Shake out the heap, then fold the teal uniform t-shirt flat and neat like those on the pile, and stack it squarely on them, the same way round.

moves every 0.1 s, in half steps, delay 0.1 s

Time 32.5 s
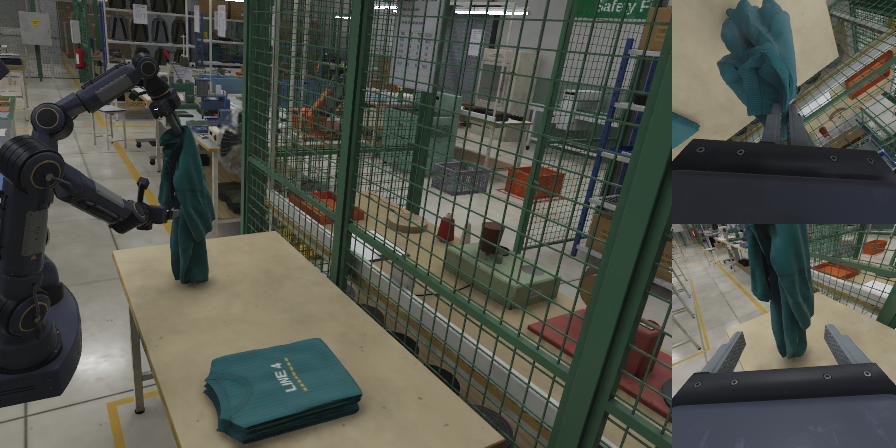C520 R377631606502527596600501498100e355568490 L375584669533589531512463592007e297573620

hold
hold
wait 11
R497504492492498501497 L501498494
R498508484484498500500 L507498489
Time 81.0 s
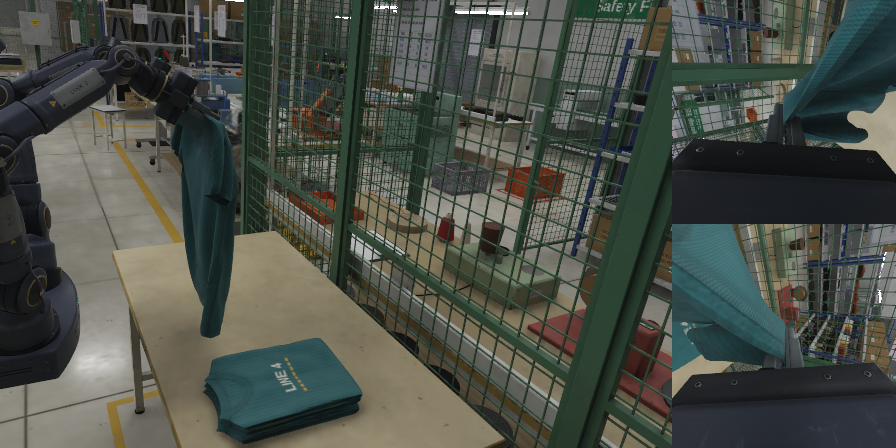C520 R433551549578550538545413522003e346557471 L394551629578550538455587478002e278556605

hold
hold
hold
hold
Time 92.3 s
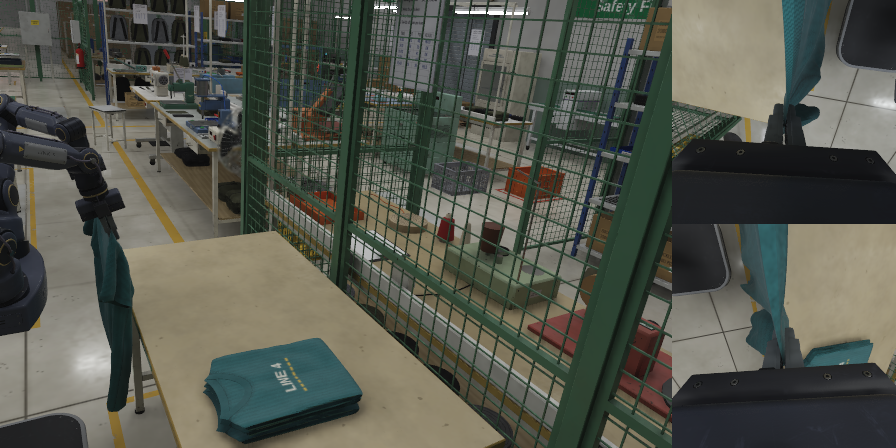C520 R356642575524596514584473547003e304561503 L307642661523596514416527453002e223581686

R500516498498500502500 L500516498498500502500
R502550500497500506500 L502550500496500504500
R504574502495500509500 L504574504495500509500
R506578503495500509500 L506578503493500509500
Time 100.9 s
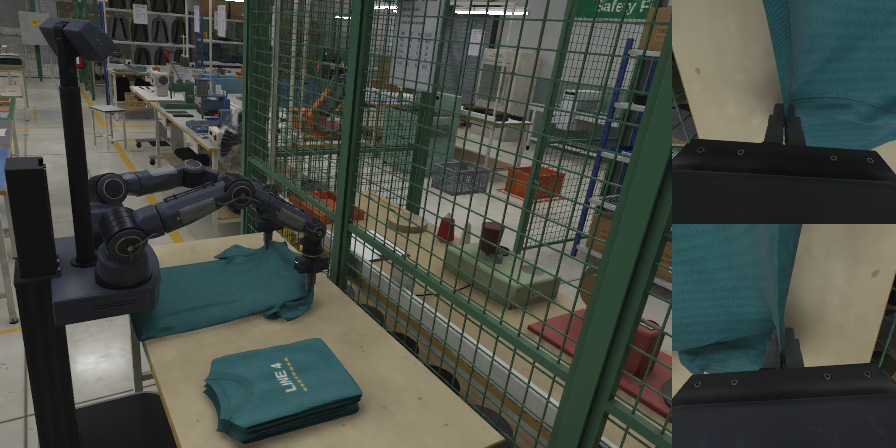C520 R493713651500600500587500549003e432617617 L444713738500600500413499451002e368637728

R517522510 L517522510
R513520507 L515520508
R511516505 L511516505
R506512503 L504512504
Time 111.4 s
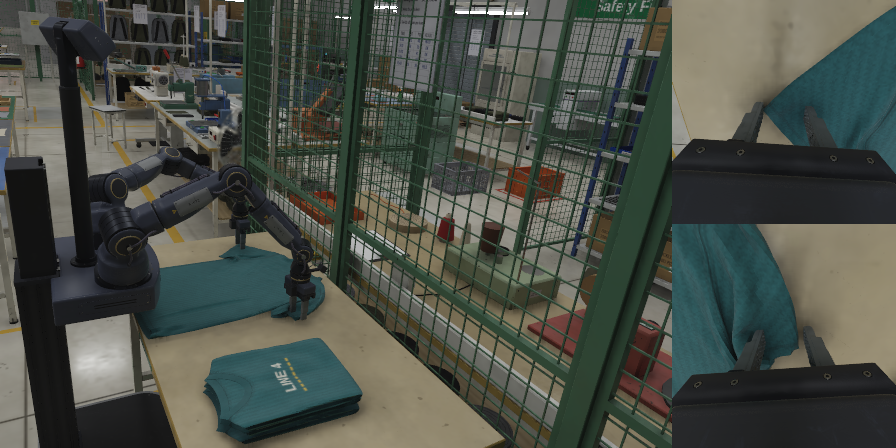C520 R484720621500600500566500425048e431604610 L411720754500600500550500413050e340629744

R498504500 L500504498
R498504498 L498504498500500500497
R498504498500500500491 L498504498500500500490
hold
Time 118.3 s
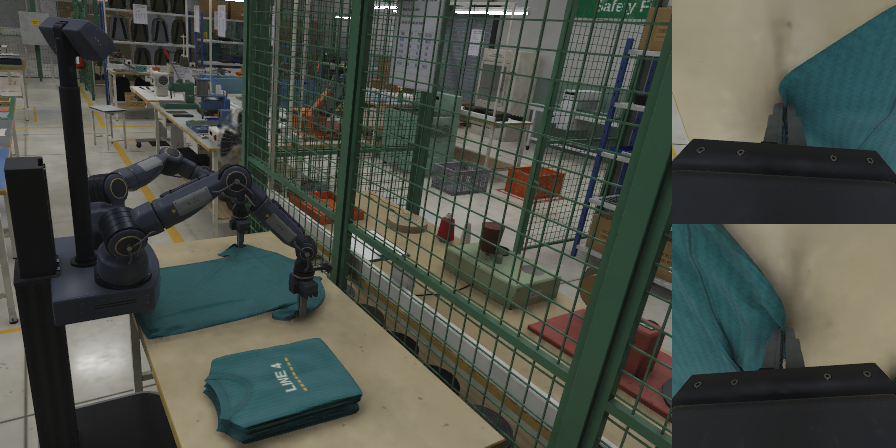C520 R488716618500600500552500415003e431604610 L411721754500600500549500413003e341629744

R520490482500528500500
R520492484500528500500
R521494486500524498500
R517496486500522498500
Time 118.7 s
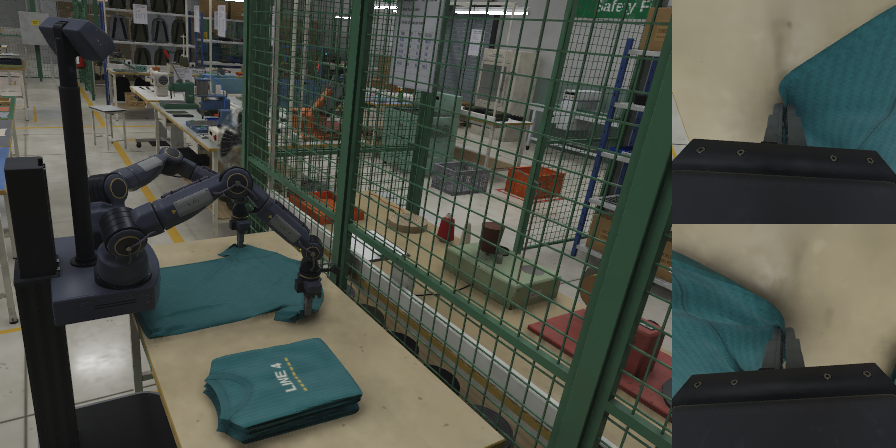C520 R492715615500600499534499406003e432606609 L411721754500600500549500413003e341629744

R513498489500518500500
R509500493500512500500
R506500495
R502498496
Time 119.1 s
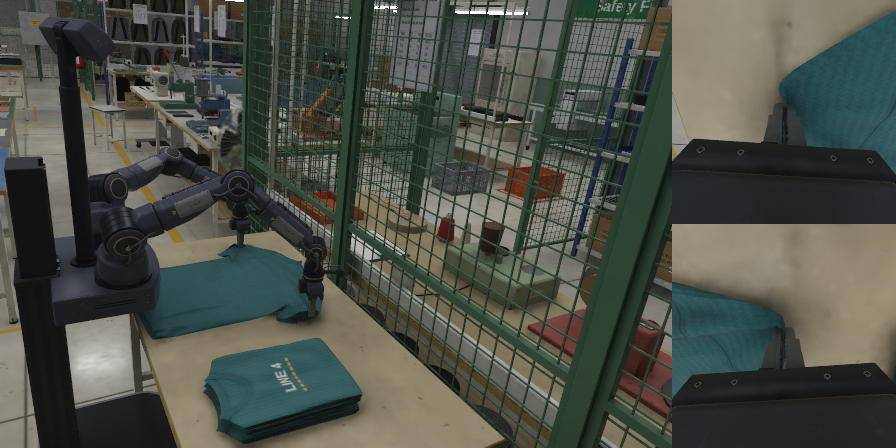C520 R495714614500600499525499403003e433607608 L411721754500600500549500413003e341629744

R500498498500502500500
hold
hold
hold
R492484505
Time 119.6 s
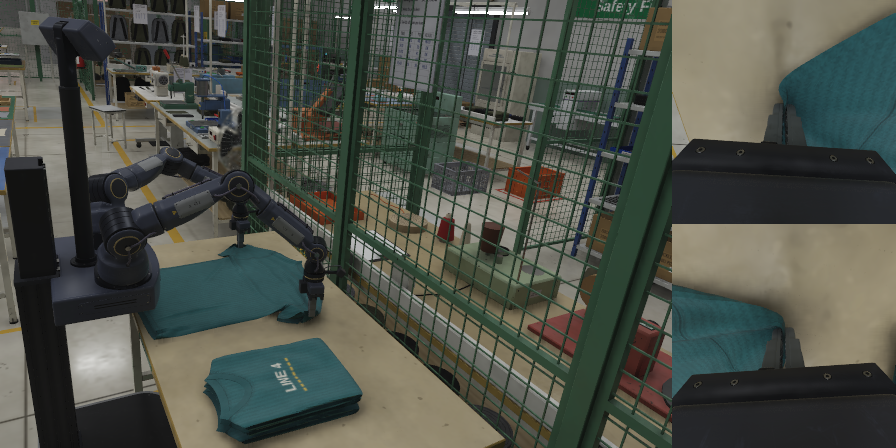C520 R495714614500600499524499403003e433607608 L411721754500600500549500413003e341629744

R485470514
R481454524
R475444533
R472440539502502500500
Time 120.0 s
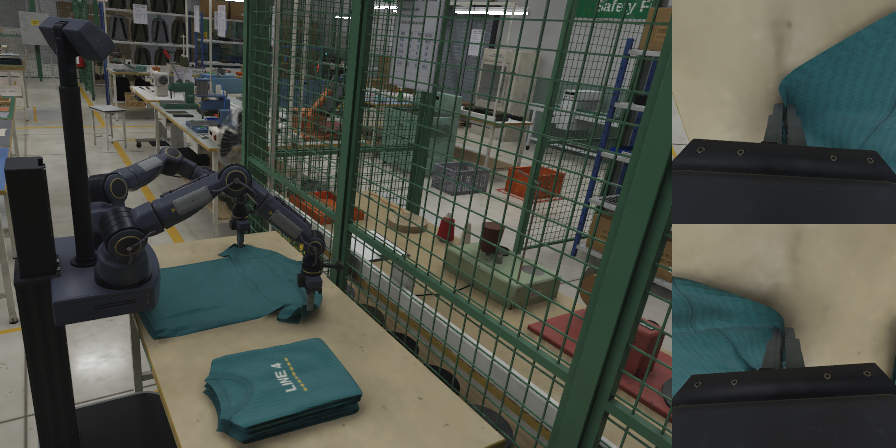C520 R492707618500600499524499403003e428600610 L411721754500600500549500413003e341629744

R469442544502504500500
R469444544500504500500
R471446545500506500500e465474526
R469454550500506500500
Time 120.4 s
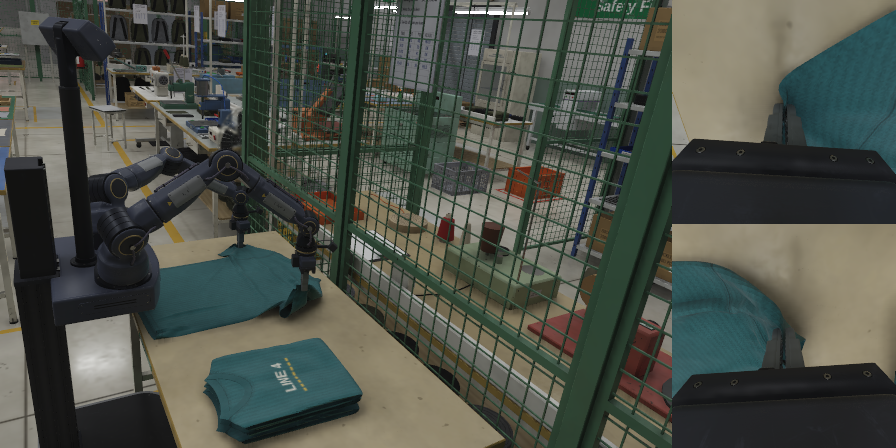C520 R486695627501600500522500402003e420591615 L411721754500600500549500413003e341629744

R466462554500506500500
R464470556500506500500
R462474561500506500500
R460480561500504500500
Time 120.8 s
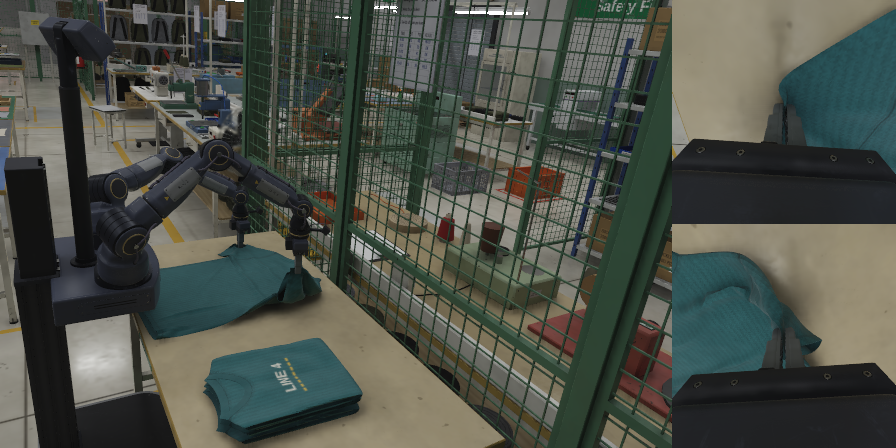C520 R478687640501600500518500402003e413587620 L411721754500600500549500413003e341629744

R461486563500504500500
R461494563500506502500
R459502563502508502500
R460510561502510500500
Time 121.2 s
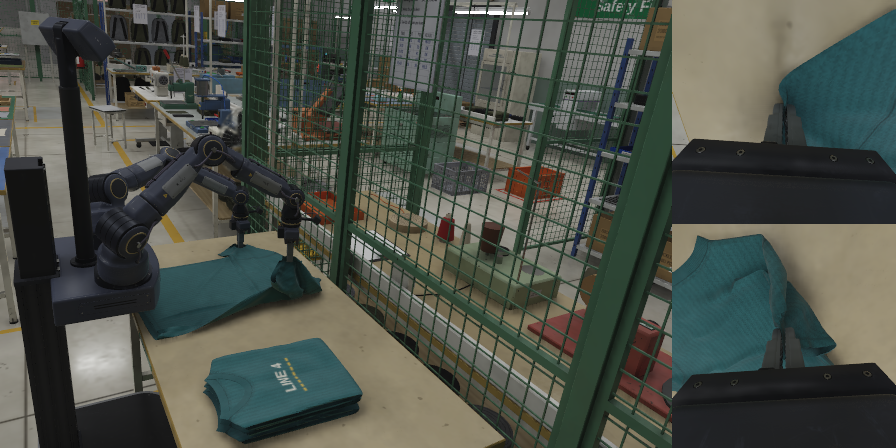C520 R470685654500600500514500401003e407587627 L411721754500600500549500413003e341629744

R459516563500510500500e475522543
R462520561500510500500
R464522558502510500500
R466530554502510500500
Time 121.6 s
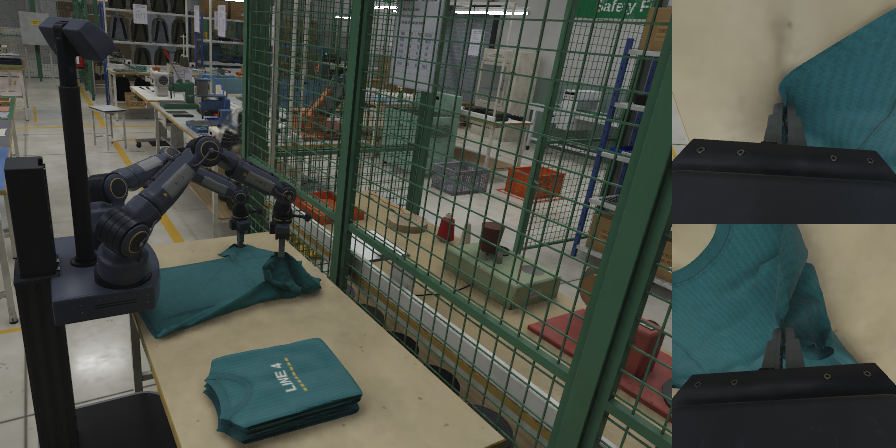C520 R462689668500600500506500400003e402592635 L411721754500600500549500413003e341629744

R468538552500508500500
R469548550500508500500
R471554545502508500500
R476558537502508500500
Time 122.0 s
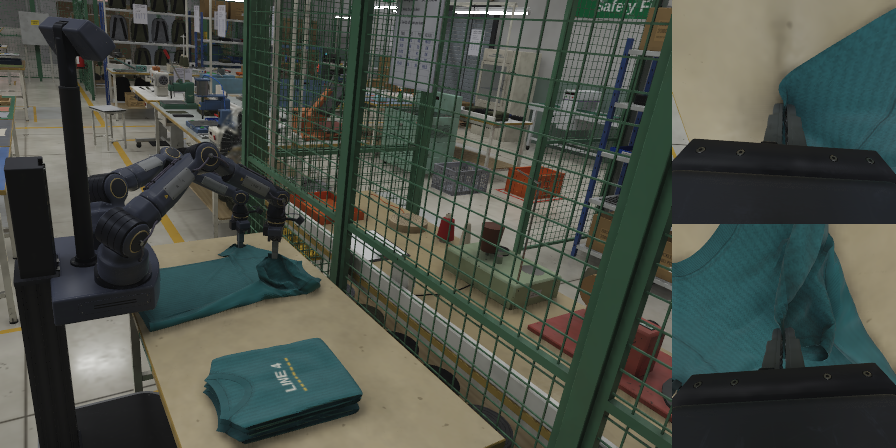C520 R455698680500600500500500400003e399601642 L411721754500600500549500413003e341629744

R481558528502506500500
R484560522502504500500
R490554515
R493546511500502500500
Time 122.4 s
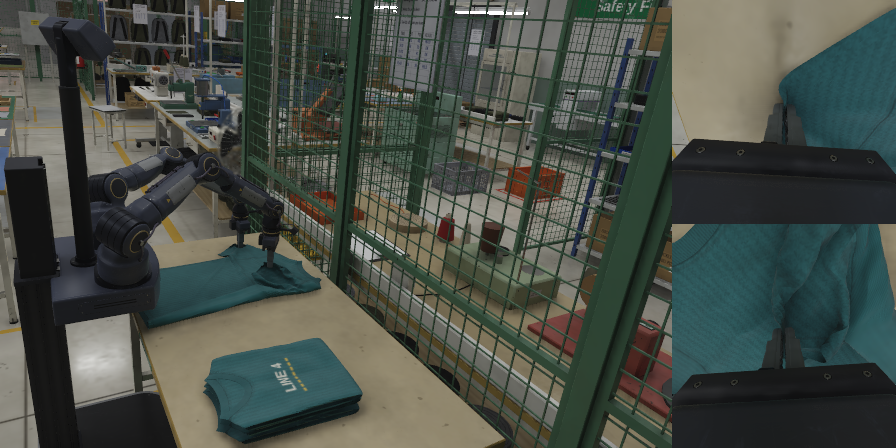C520 R451711687500600500496500400003e400610647 L411721754500600500549500413003e341629744

R495532507
R496516500
hold
R500498498
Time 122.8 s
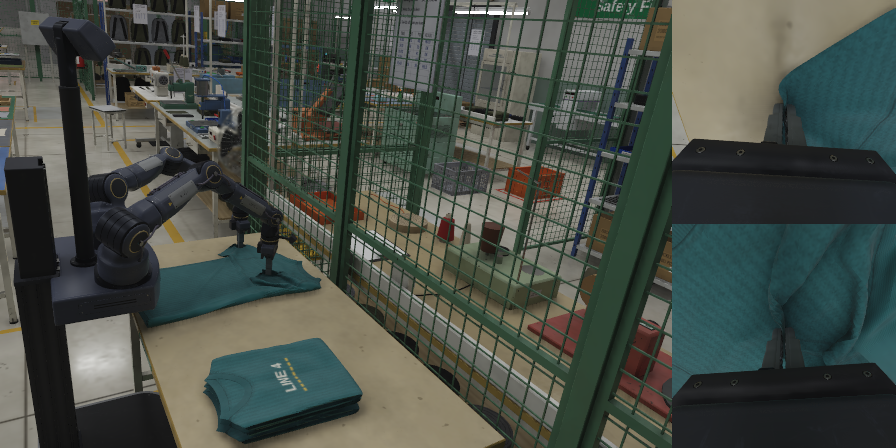C520 R450717688500600500495500400003e400614648 L411721754500600500549500413003e341629744

hold
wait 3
R502500500500498498500
R502500504500494498500
R505498508500488500500
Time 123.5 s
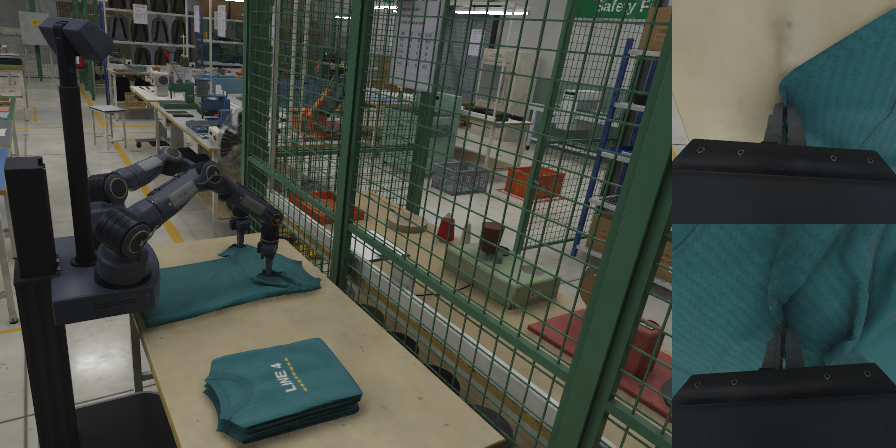C520 R451718689501600500497500400003e400614648 L411721754500600500549500413003e341629744

R507500509500484500500
R507500511500482500500
R507500511500484500500
R507498509500486500500
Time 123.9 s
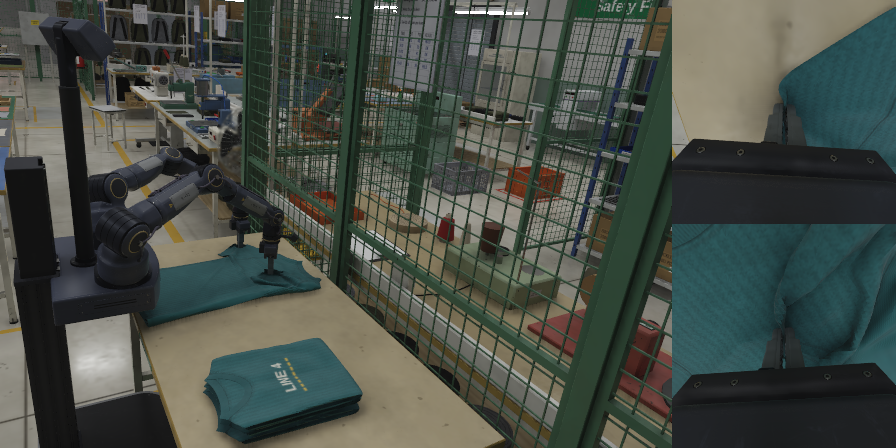C520 R452718691500600500509500400003e402617648 L411721754500600500549500413003e341629744

R507500509502486500500
R505500508502488500500
R502498504500492500500
hold
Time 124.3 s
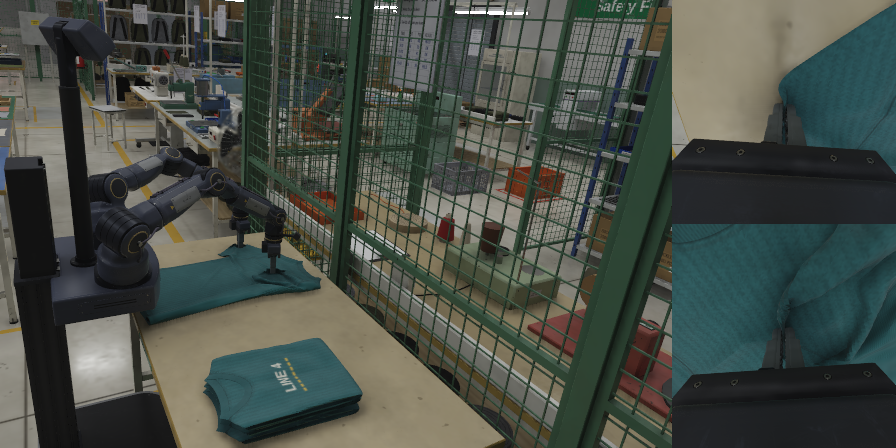C520 R454718694500600500518500402003e403620647 L411721754500600500549500413003e341629744

hold
hold
hold
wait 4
R497498492
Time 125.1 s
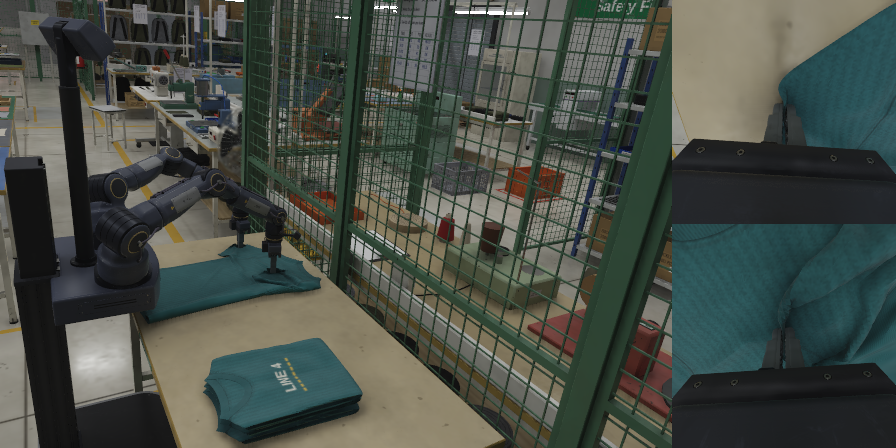C520 R454718694500600500519500402003e403620647 L411721754500600500549500413003e341629744

R496498484
R493498477
R491498471500502500500e490480499
R490498467500504500500
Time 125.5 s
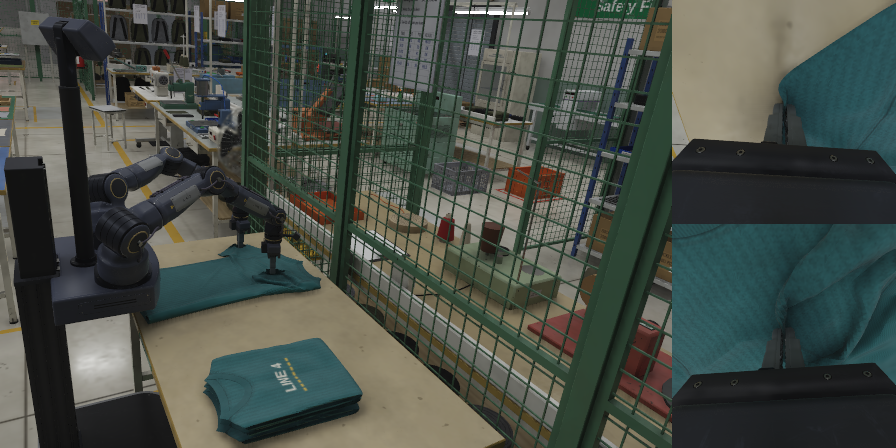C520 R453718690500600500519500402003e402615647 L411721754500600500549500413003e341629744

R490498467500504500500
R491498471
R491498475500502500500
R496498478
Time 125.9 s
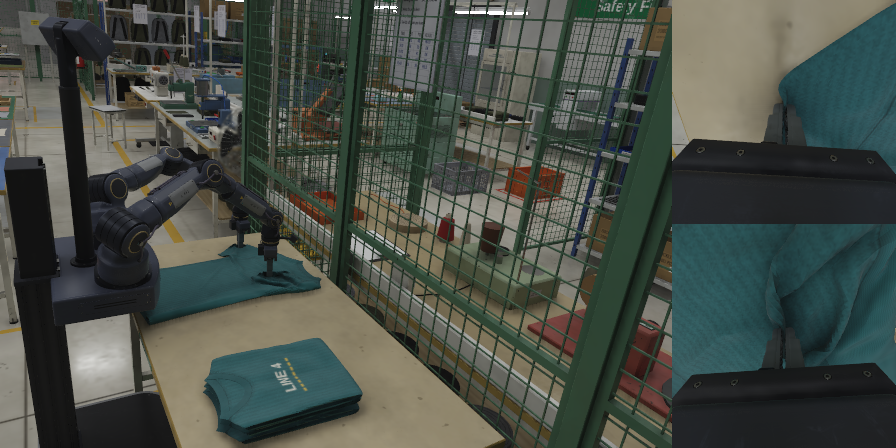C520 R451718684501600500516500401003e401610646 L411721754500600500549500413003e341629744

R496498484
R497498490
hold
hold
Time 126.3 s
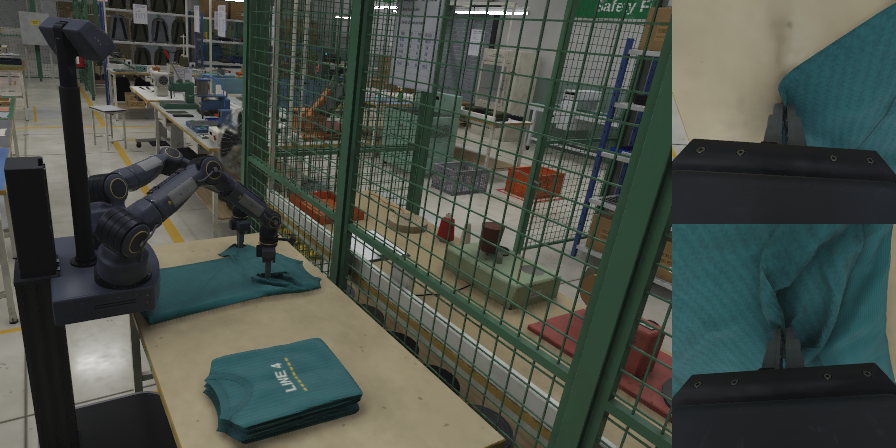C520 R450717682501600500516500401003e401609645 L411721754500600500549500413003e341629744

hold
hold
hold
R502500498
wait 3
R501498506
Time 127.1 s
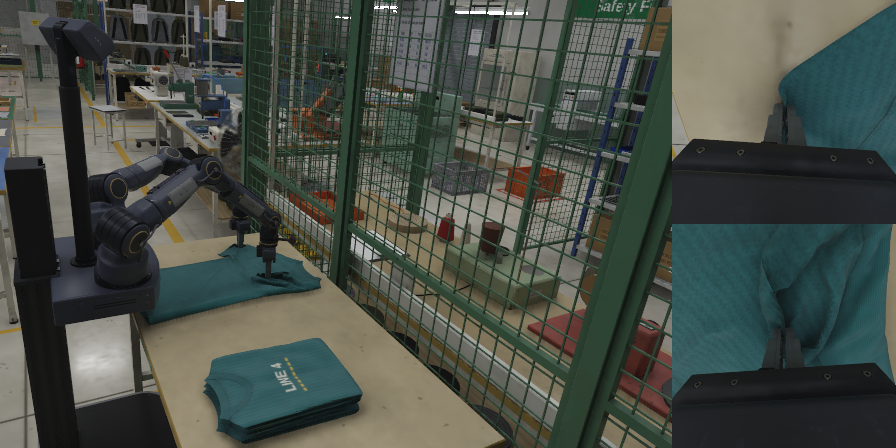C520 R451718682501600500516500401003e401609645 L411721754500600500549500413003e341629744

R502500516500496502500
R502502520500494502500
R500502518
R499498510502498500500
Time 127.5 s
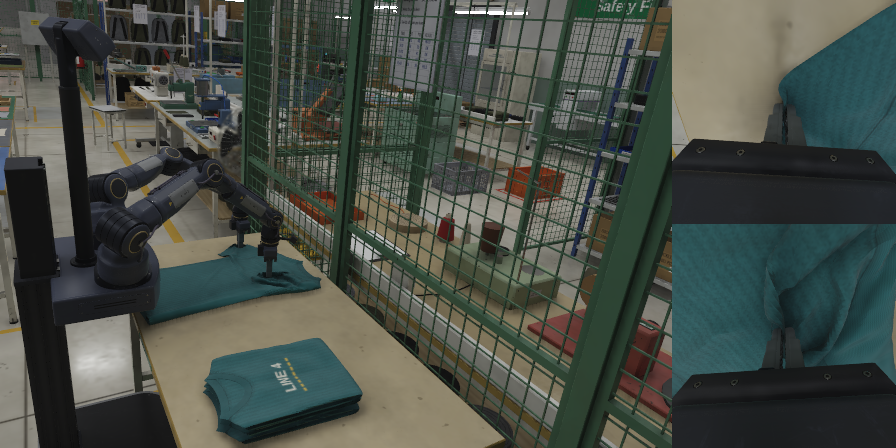C520 R451718685500600500518500402003e402613646 L411721754500600500549500413003e341629744

hold
hold
hold
R500500498500500500529
hold
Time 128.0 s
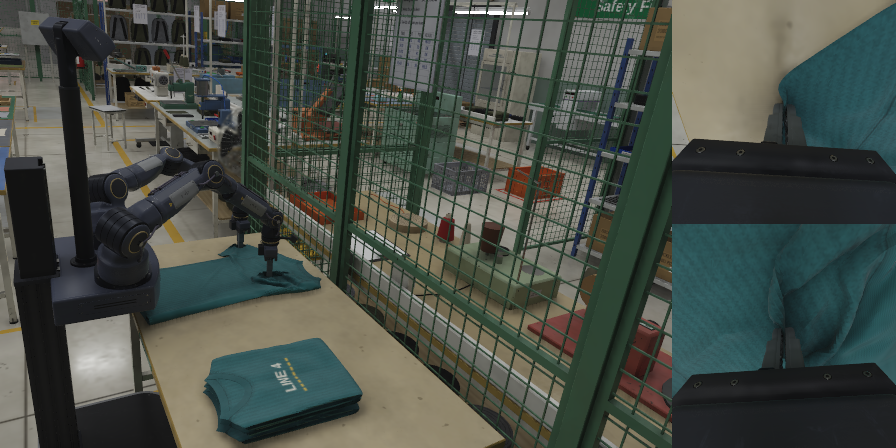C520 R451718686500600501519501402003e402613646 L411721754500600500549500413003e341629744

hold
hold
hold
hold
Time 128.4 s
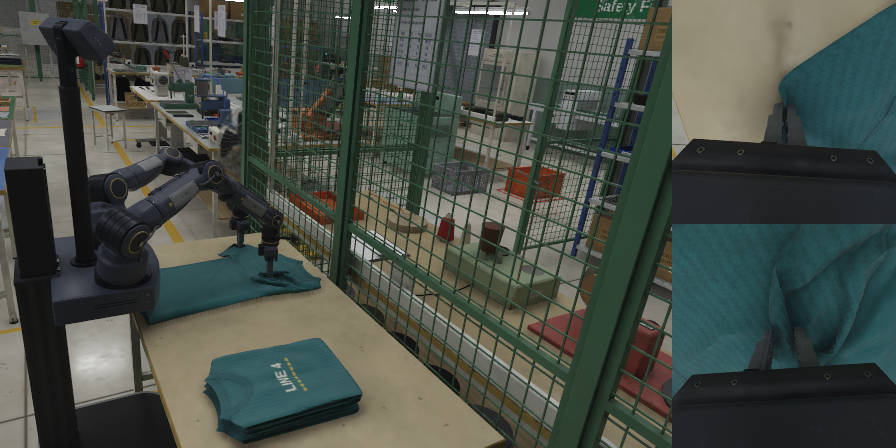C520 R451718686500600500519500402032e402613646 L411721754500600500549500413003e341629744

hold
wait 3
R498496516500496500503
R498492534500492500511
R498482536500490498500
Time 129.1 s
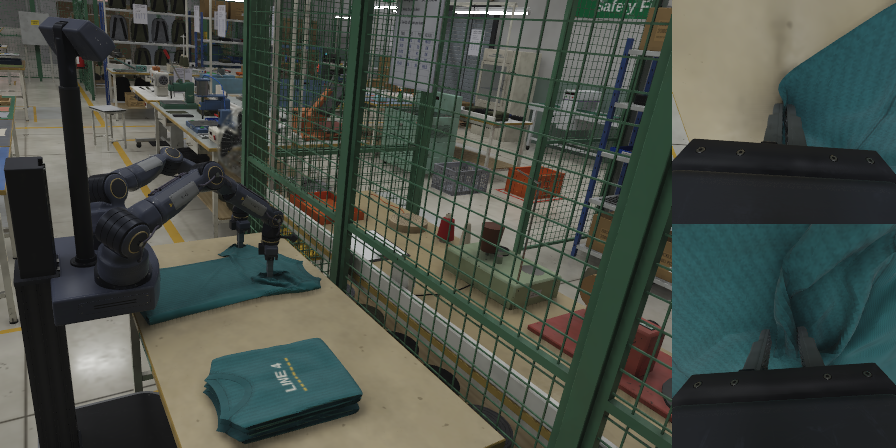C520 R451717690500600500522500402032e402615647 L411721754500600500549500413003e341629744

R499468528500490498522
R498444516500490500500
R499428506500490500504
R498428500498492502500
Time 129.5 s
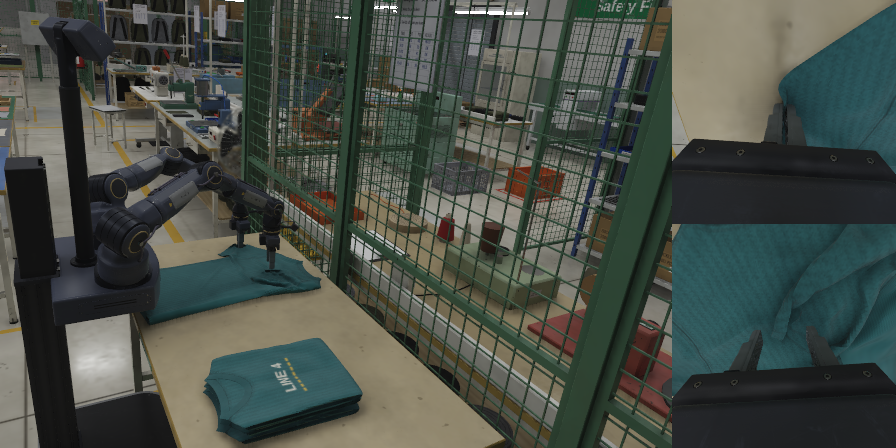C520 R451706695500600500529500404058e400611647 L411721754500600500549500413003e341629744

R499438492498494504504
R498442486499492506500
R498444478497492506504
R499446470497494506500
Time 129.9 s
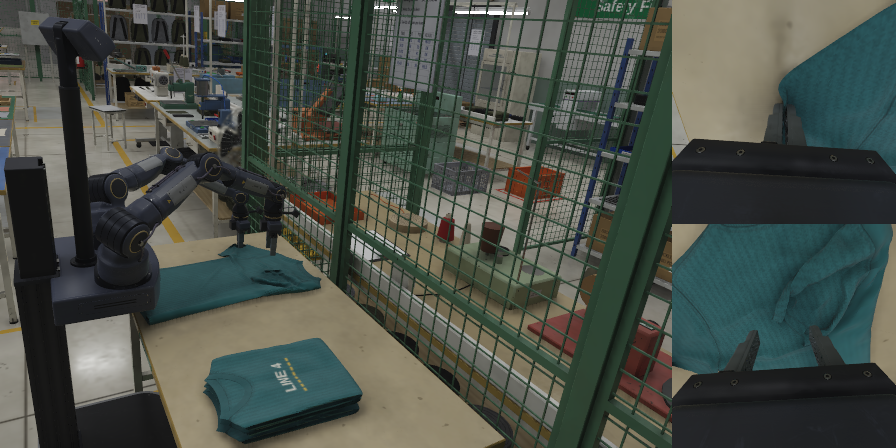C520 R451693693496600498534499406066e400604643 L411721754500600500549500413003e341629744

R498446464497494506504e498468484
R499448458497492506500
R499448454497492506505
R500450444497494506500
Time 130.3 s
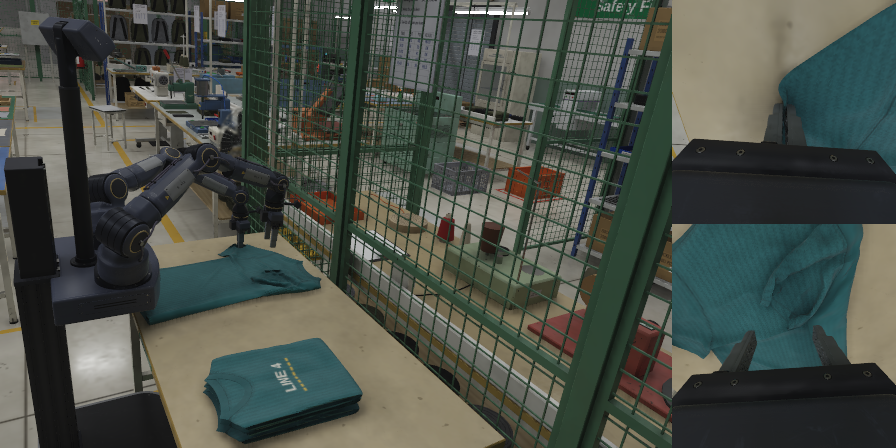C520 R451682684492600496540499408075e400595638 L411721754500600500549500413003e341629744

R499454438497494506504
R500456432499492506500
R500458426497492506504
R501460417496492504500
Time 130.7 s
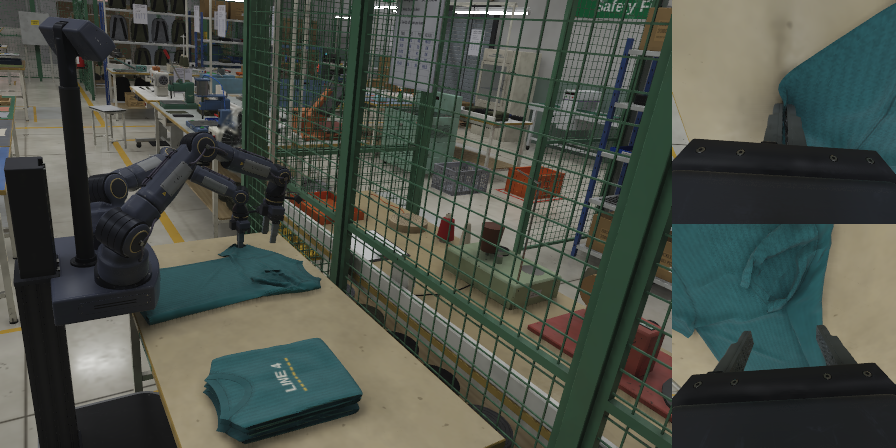C520 R450672670488599493545500411083e399584630 L411721754500600500549500413003e341629744

R500464413496494504503
R500468413497494506500
R501474419497494506500e498472464
R501482436498496504500
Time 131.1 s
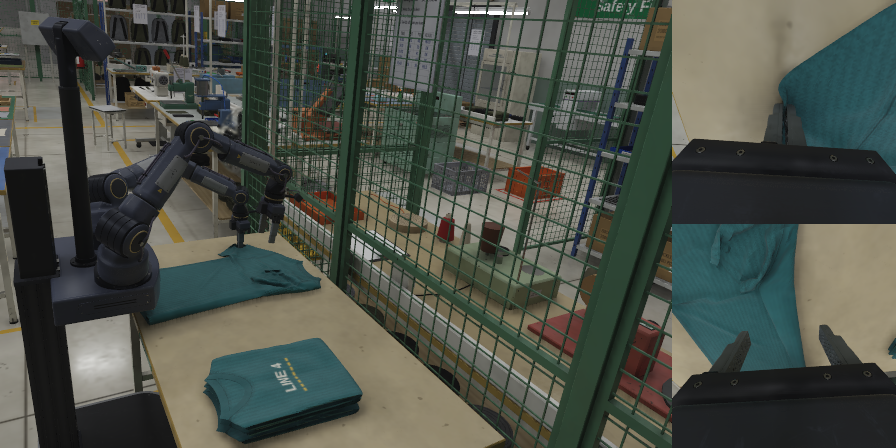C520 R451666652484598491549500413086e398576620 L411721754500600500549500413003e341629744

R499488456498496502500
R499492474
R499496490
hold
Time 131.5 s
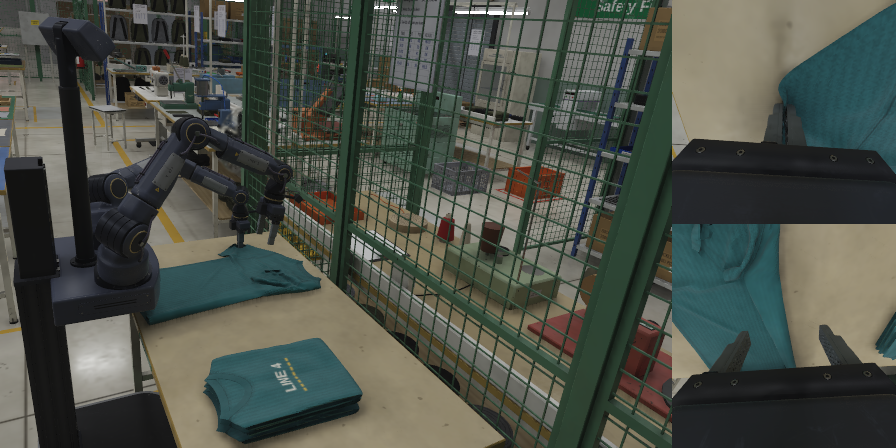C520 R451664646483598490551500414086e398573617 L411721754500600500549500413003e341629744

hold
R499498492500500500504 L498486496
R498496486500498500509 L499466492500498500500
R500492478500496500500 L506444485
R499490474500494502512 L510430479
